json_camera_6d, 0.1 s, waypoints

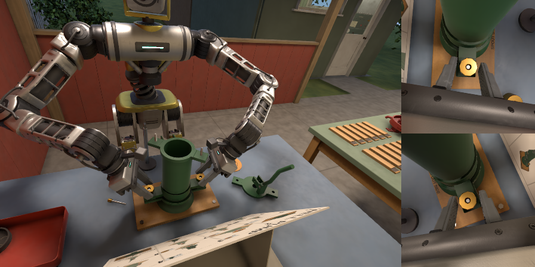R -154 162 579, 47 65 60, 18 59 -79, 38. L 2 141 639, -64 69 35, -21 -59 78, 38. Base. Camera 570, 11 -80 -58
{"right": {"position": [-0.154, 0.162, 0.579], "rotation": [0.865, -0.475, -0.160, 0.179, 0.590, -0.787], "gripper": 0.038}, "left": {"position": [0.002, 0.141, 0.639], "rotation": [-0.739, -0.424, -0.524, -0.212, -0.591, 0.778], "gripper": 0.038}, "base": [0.000, 0.000, 0.000]}

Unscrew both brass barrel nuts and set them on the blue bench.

{"right": {"position": [-0.154, 0.161, 0.580], "rotation": [0.875, -0.350, -0.333, -0.078, 0.578, -0.812], "gripper": 0.038}, "left": {"position": [0.003, 0.141, 0.637], "rotation": [-0.756, -0.553, -0.349, 0.048, -0.579, 0.814], "gripper": 0.038}, "base": [0.000, 0.000, 0.000]}
